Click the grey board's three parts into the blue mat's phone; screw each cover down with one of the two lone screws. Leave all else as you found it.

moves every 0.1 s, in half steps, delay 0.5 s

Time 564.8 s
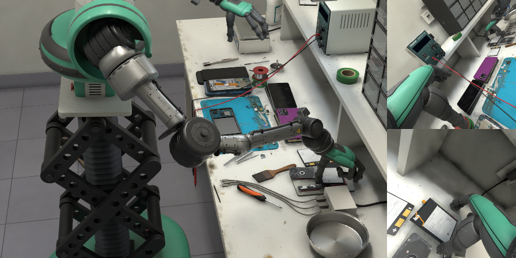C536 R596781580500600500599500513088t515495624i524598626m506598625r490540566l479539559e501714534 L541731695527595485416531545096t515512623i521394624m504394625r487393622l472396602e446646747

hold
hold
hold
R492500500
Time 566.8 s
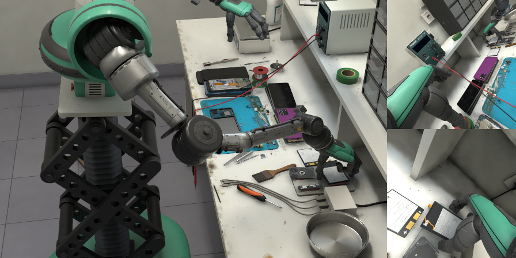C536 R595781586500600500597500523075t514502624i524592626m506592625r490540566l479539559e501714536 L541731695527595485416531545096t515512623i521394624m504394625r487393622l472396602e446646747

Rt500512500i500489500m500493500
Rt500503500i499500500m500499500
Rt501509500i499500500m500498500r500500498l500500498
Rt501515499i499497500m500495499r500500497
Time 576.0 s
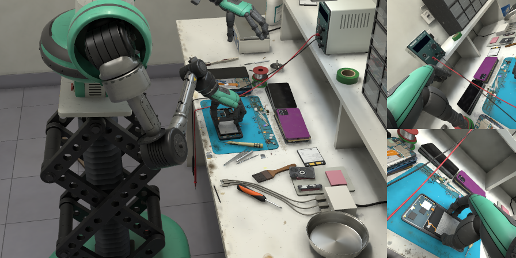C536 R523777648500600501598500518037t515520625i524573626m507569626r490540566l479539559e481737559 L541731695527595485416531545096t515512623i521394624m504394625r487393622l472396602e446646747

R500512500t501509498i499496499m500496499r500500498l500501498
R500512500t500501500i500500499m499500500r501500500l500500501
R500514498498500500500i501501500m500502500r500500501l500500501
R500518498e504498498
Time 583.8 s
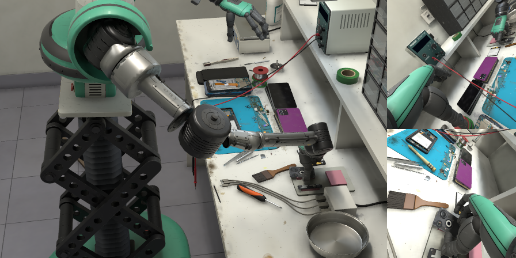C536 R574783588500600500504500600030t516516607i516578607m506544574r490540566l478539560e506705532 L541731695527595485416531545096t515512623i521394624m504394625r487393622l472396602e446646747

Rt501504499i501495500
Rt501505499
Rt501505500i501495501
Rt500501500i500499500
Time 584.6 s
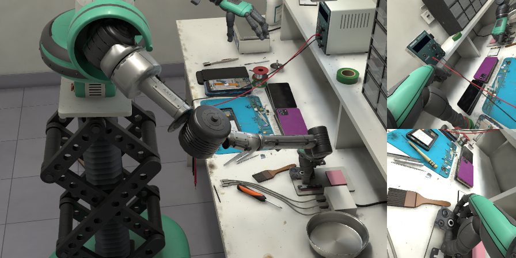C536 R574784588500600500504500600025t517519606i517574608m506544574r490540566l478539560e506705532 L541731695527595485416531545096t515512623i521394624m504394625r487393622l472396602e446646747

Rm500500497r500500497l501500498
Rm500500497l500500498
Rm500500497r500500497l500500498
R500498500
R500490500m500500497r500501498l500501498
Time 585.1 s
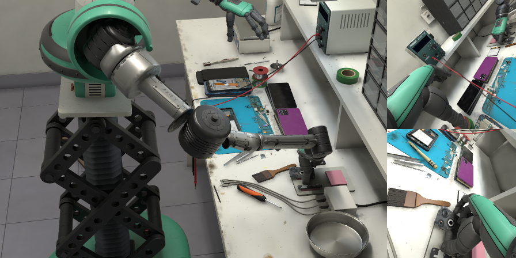C536 R574784588500600500504500600025t516519606i516574607m506544571r490540563l479539557e506705532 L541731695527595485416531545096t515512623i521394624m504394625r487393622l472396602e446646747

R500476500
R498464502
R491456512m500501499r500501499l500501499e499476480
R485452521
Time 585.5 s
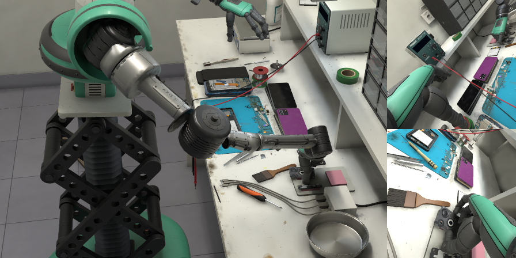C536 R574784588500600500504500600024t516520606i516573607m506544567r490540560l479540555e506705532 L541731695527595485416531545096t515512623i521394624m504394625r487393622l472396602e446646747

R474454537502498492500
R462460552507496484500
R449466566507494480500
R443470573507492480500
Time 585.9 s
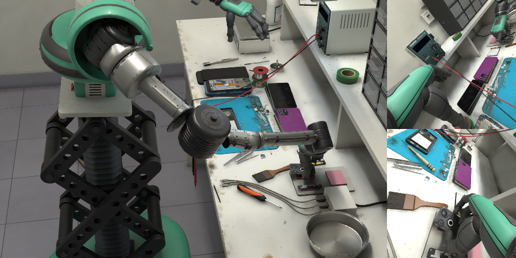C536 R574778588500600500504500600024t516520606i516573608m506544565r490541559l478541553e505702529 L541731695526595485416531545096t515512623i521394624m504394625r487393622l472396602e446646747

R440472579507492480500
R440474581509492480500e494496492
R442478579509494480500
R442482579507494482500
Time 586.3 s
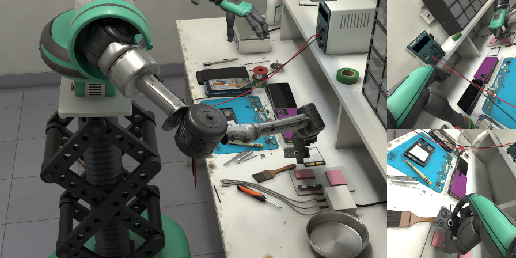C536 R567769597508600503502497600024t516520606i516573608m506545564r490541558l478541553e502699522 L541731695526595485416531545096t515512623i521394624m504394625r487393622l472396602e446646747

R440490583506492492500
R442496583504492502500
R444506584502492510500
R446514584501492516500
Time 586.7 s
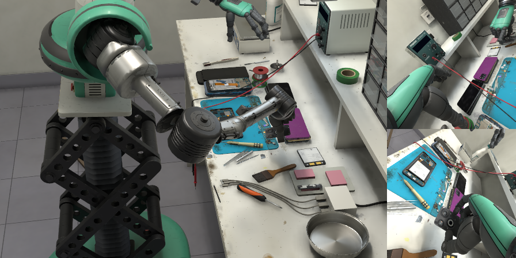C536 R555763615523597509495492600024t516520606i516574608m506545564r490541558l478541553e500699521 L541731695527595485416531545096t515512623i521394624m504394625r487393622l472396602e446646747

R448518582501492520500
R448518582499492522500
R448520578499492522500e523520569
R453522574501492520500
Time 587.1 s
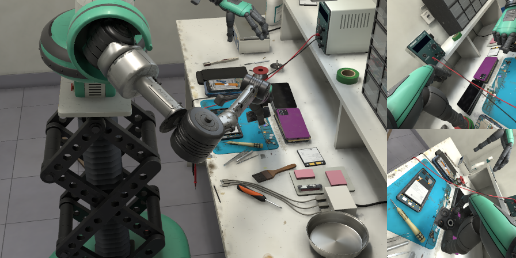C536 R543761633526596514490489599024t516520606i516574608m506545564r490541558l478541553e504704528 L541731695527595485416531545096t515512623i521394624m504394625r487393622l472396602e446646747

R461526564501492516500
R466532552501494514500
R476538535502496508500
R485540521
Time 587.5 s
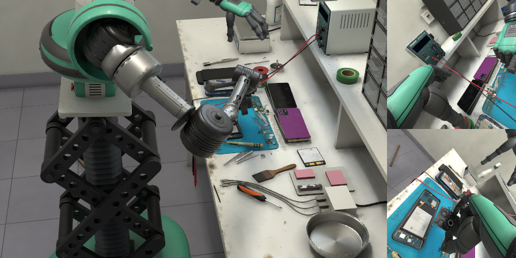C536 R531765650510598514486487598024t516520606i516574608m506545564r490541558l478541553e509709542 L541731695527595485416531545096t515512623i521394624m504394625r487393622l472396602e446646747

R494536510
R498528502502500500500
R500516498
hold
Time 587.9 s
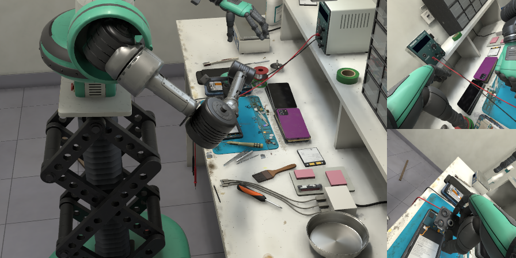C536 R522771663498599515482485597024t516520606i516574608m506545564r490541558l478541553e509714554 L541731695527595485416531545096t515512623i521394624m504394625r487393622l472396602e446646747

hold
hold
R500504500
R500508500500498500500
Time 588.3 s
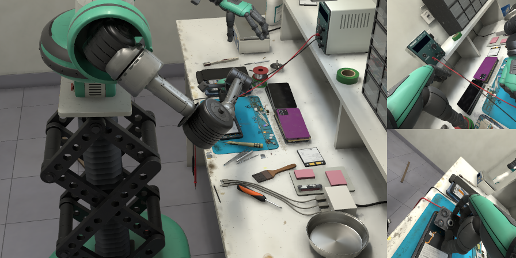C536 R521778665497599516482484597024t516520606i516574608m506545564r490541558l478541553e508717556 L541731695527595485416531545096t515512623i521394624m504394625r487393622l472396602e446646747

R498512500
R498512498502498500500
R498512498
R500508498
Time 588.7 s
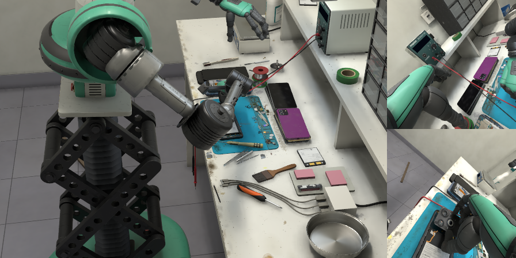C536 R521779665497599516482484597024t516520606i516574608m506545564r490541558l478541553e507717556 L541731695527595485416531545096t515512623i521394624m504394625r487393622l472396602e446646747

hold
R500500500
hold
hold
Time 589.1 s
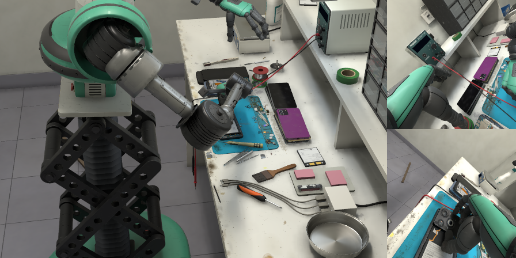C536 R521782665497599517480483597024t516520606i516574608m506545564r490541558l478541553e506718556 L541731695527595485416531545096t515512623i521394624m504394625r487393622l472396602e446646747

R500498502500498500500
hold
R500498502
hold
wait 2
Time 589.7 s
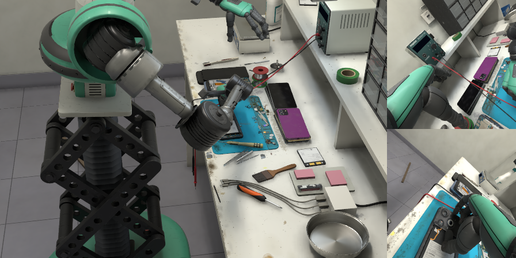C536 R521782665497599517480483597024t516520606i516574608m506545564r490541558l478541553e506718556 L541731695527595485416531545096t515512623i521394624m504394625r487393622l472396602e446646747

Rt500501500i500498499
Rt499500500i500499500
Rt500499500i500501500
Rt500498500i500502500
Rt499497500i500503500
Rt499496500i499504500m500500501r500500501l500500501
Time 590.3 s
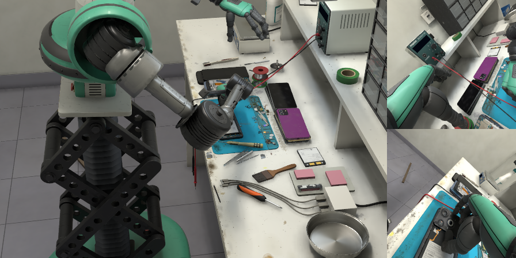C536 R521782665496599517480483596024t516520606i516574608m506545564r490541558l478541553e507718557 L541731695527595485416531545096t515512623i521394624m504394625r487393622l472396602e446646747

Rt500497500m500499503r500500502
Rm500499505r500498503l500500502
Rt501500500m500500506r500498503l501498503
Rm500500506r500498503l501498503
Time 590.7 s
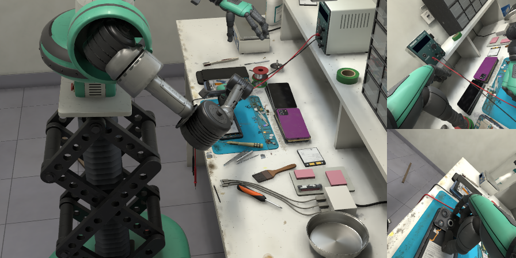C536 R521782665497599517480483596026t516519607i516575608m506545564r490541558l478541553e507718557 L541731695527595485416531545096t515512623i521394624m504394625r487393622l472396602e446646747

Rr500500502l501498503
Rr500500502
Rl500500502
R500498500r500501501
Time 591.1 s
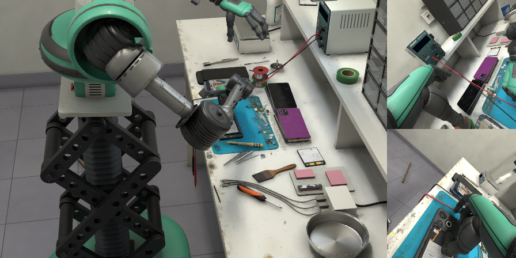C536 R521782665497599517480483596030t515516607i516578608m506544568r490540560l478541554e507718557 L541731695527595485416531545096t515512623i521394624m504394625r487393622l472396602e446646747

R500494498r500501501
R500490496498516500500t501505500i501495500m500500502r500501502l500500501
R498486494494542502500
R494486496494562504500i501495500m500500501
R494490500494574506500t500499500i500499500
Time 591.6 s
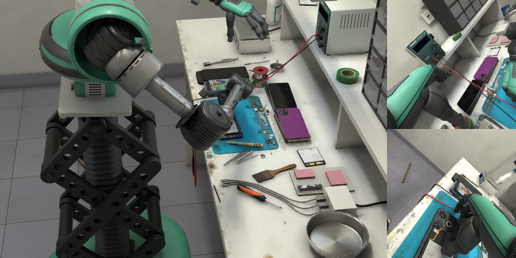C536 R521782665497599517480483596030t516516607i516578608m506544573r490539564l479539558e507718557 L541731695527595485416531545096t515512623i521394624m504394625r487393622l472396602e446646747

R496496500494580506500t500501499i500498499m500500498r500500499l501500499
R498498500492588506500t500500499i500499500m500499500r500500501l500500501
R500500502490596506500t500500499m500500501
R500504502490600506500t500502500i501497500m500500499r500500499l500500499
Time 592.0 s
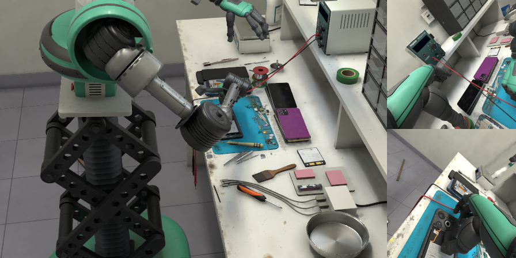C536 R521780664499599514499486599024t517520607i517574608m506544574r490540565l478539559e505719552 L541731695526595485416531545096t515512623i521394624m504394625r487393622l472396602e446646747

R500510502490598506500t500501500i500499500m500501500r499500500l501500500
R498518500490584504500t500504500i500497499m500500498r500500498l501500498
R498522500492566504500t500501500i499501500m500500501r500500501l500500501e465512568
R498516500494538502500
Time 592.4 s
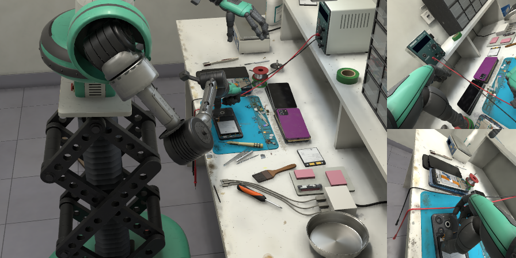C536 R520779664501600509557492582022t517521606i517572607m506543574r490540566l479539559e490732557 L541731695527595485416531545096t515512623i521394624m504394625r487393622l472396602e446646747

hold
hold
hold
R498500500500500500500
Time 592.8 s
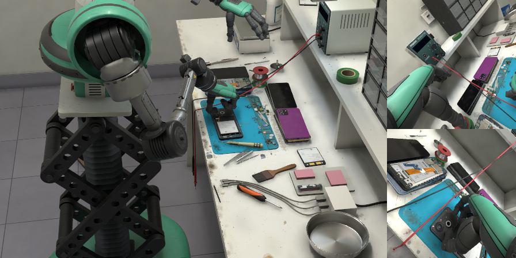C536 R520781664501600502595499530019t517523606i517570607m506544573r490540565l479539559e478739573 L541731695527595485416531545096t515512623i521394624m504394625r487393622l472396602e446646747

hold
R500500500
R500504500
R500506500
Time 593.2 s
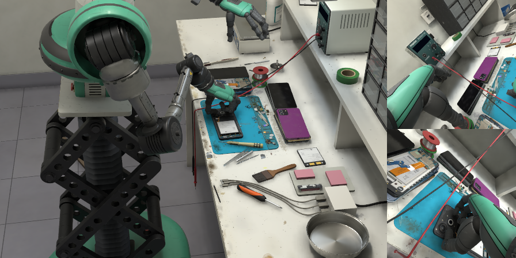C536 R520782664500600500598500519020t517523606i517571607m506544574r490540566l479539560e478739575 L541731695527595485416531545096t515512623i521394624m504394625r487393622l472396602e446646747

R500506500
hold
hold
R500504498500498502500t500499501i500501501
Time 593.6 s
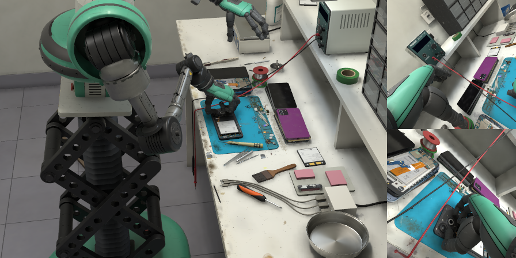C536 R520783664500600500598500519020t517523606i517571607m506544574r490540566l479539560e478739575 L541731695527595485416531545096t515512623i521394624m504394625r487393622l472396602e446646747

R500502498
R500502498500498500500
hold
R498502500498498500500
Ri499501501
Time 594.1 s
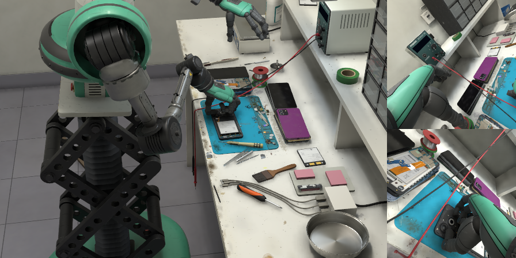C536 R520783664500600500598499519020t517523606i517571607m506544574r490540566l479539560e478739575 L541731695527595485416531545096t515512623i521394624m504394625r487393622l472396602e446646747

R500504500500498500500
hold
hold
R500496500
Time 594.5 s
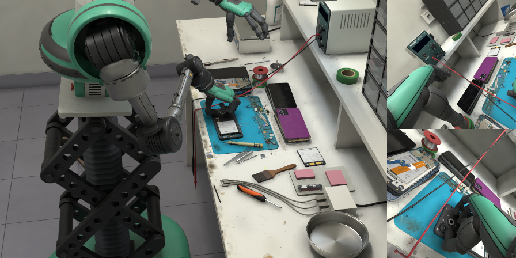C536 R520783664500600501598500521020t517522606i517571607m506544574r490540566l479539560e478739575 L541731695527595485416531545096t515512623i521394624m504394625r487393622l472396602e446646747

R500492498i499502501
R502494500500504500500i500501501
R502498500500508500500i500500499
Ri500499499
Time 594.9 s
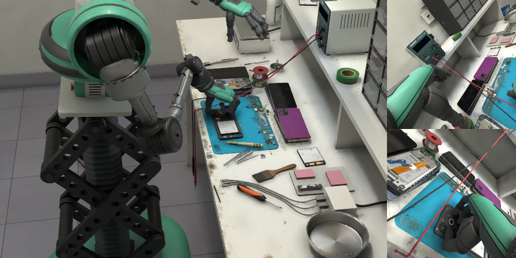C536 R520783664501600500598499522020t517522606i517571607m506544574r490540566l479539560e478739574 L541731695527595485416531545096t515512623i521394624m504394625r487393622l472396602e446646747

hold
hold
R502500500t500501499
R502502502
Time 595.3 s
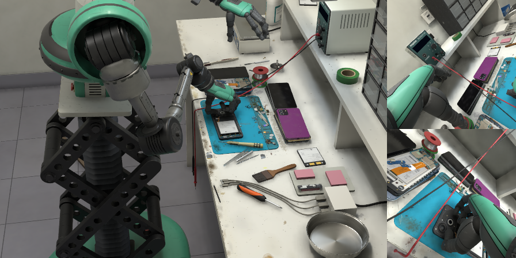C536 R520782664500600500598500520022t517522607i516573609m506544574r490540566l479539560e478739575 L541731695527595485416531545096t515512623i521394624m504394625r487393622l472396602e446646747

R502504502
R500508500
R500510500
R500512500
R498516500t500500501i500500501
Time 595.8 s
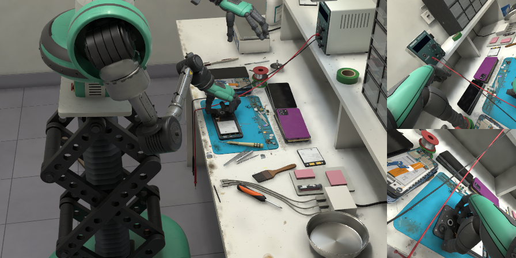C536 R521782664500600500598500518021t517522607i517572608m506544574r490540566l479539560e478739576 L541731695527595485416531545096t515512623i521394624m504394625r487393622l472396602e446646747

R498520500
hold
Ri500500502
hold
